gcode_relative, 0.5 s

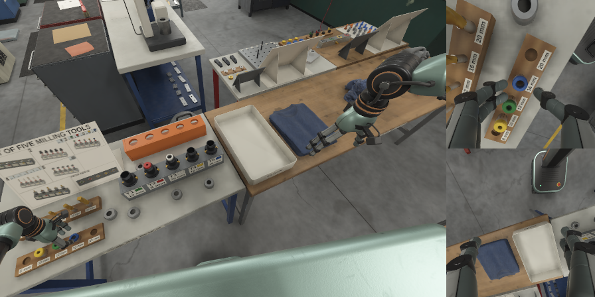R 394 -394 421, 0 0 -100, 0 100 0, 126, tips 0 -75 146, 12 74 147, -12 74 147. L 353 570 80, 0 -1 -100, -80 -59 0, 41, tips 0 30 145, 12 -29 147, -12 -28 146. Base. Camera 124 -11 875, 56 -9 -82, -16 -99 0

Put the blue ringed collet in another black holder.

T2 G91 G1 X-0.5 Y1.2 Z-9.3 A0.0 B0.0 C0.0 S41.3
